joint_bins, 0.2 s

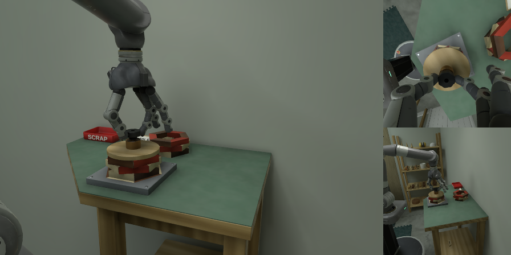R joints 4 2 23 104 -27 88 2, 477 140 133, 0 0 -100, 99 -14 0, 35, tips 0 -31 176, 30 98 175, 0 26 178, -30 95 176. Torso joints 588. Camera -17 -447 336, 76 60 -25, 62 -78 1

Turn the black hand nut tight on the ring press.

126 127 126 129 128 126 205 34 128 128 128 128 128 128 128 128 128 128 128 128 128
